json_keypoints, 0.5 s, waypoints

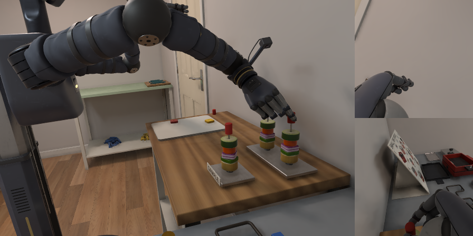R 646 -474 148, 56 -34 -75, -50 -87 2, 6, tips 15 30 125, 16 59 126, 6 44 66, -10 42 58, -21 41 53. L 552 16 476, 67 -67 -31, -74 -57 -36, 96, tips 15 12 123, 21 -106 124, 4 -106 125, -13 -107 122, -28 -104 102. Camera 207 -906 324, 30 91 -28, 94 -33 -9
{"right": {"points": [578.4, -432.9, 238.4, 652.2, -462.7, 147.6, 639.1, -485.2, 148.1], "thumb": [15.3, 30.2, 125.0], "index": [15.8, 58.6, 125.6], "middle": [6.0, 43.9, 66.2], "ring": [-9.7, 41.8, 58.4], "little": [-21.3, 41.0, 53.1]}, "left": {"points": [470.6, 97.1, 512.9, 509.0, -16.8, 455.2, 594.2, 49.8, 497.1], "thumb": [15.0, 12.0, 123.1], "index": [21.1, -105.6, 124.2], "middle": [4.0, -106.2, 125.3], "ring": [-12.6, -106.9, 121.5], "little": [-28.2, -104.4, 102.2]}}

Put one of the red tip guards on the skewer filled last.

{"right": {"points": [578.4, -433.5, 229.5, 650.6, -465.8, 138.7, 640.6, -483.1, 139.1], "thumb": [15.5, 37.0, 123.5], "index": [16.7, 52.3, 123.7], "middle": [5.9, 43.9, 66.4], "ring": [-9.8, 41.8, 58.3], "little": [-21.0, 41.0, 53.2]}, "left": {"points": [470.6, 97.2, 512.8, 508.9, -16.7, 455.2, 594.2, 49.8, 497.1]}}
